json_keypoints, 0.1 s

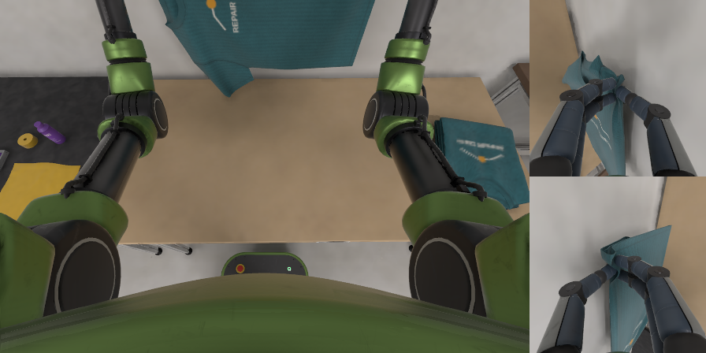R 869 -309 519, 62 0 -78, -78 -11 -62, 0, tips 0 -10 144, 12 4 146, -12 4 146. L 868 304 520, 62 0 -78, 78 -12 62, 0, tips 0 6 146, 12 -11 147, -12 -9 146. Base. Head 0 66. Camera 97 0 839, 40 0 -92, 0 -100 0
{"right": {"points": [794.2, -309.7, 613.0, 876.5, -308.3, 525.1, 861.0, -310.5, 512.7], "thumb": [0.0, -9.9, 144.4], "index": [11.5, 3.9, 146.0], "middle": [-11.5, 3.8, 146.5]}, "left": {"points": [793.4, 304.4, 613.9, 875.8, 302.9, 526.2, 860.3, 305.4, 513.8], "thumb": [0.0, 5.5, 145.8], "index": [11.5, -10.7, 146.8], "middle": [-11.5, -9.0, 145.7]}, "base": [0.0, 0.0, 0.000], "head": [0.001, 1.152]}

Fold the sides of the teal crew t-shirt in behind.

{"right": {"points": [798.6, -309.0, 631.3, 885.3, -308.4, 547.8, 870.4, -310.7, 534.6], "thumb": [0.0, 11.6, 132.5], "index": [11.5, -12.6, 137.1], "middle": [-11.5, -14.4, 137.0]}, "left": {"points": [797.8, 305.4, 631.3, 884.6, 303.9, 547.9, 869.8, 306.4, 534.7], "thumb": [0.0, -19.3, 130.5], "index": [11.5, 9.3, 137.3], "middle": [-11.5, 6.4, 138.3]}, "base": [-0.1, -0.1, 0.000]}
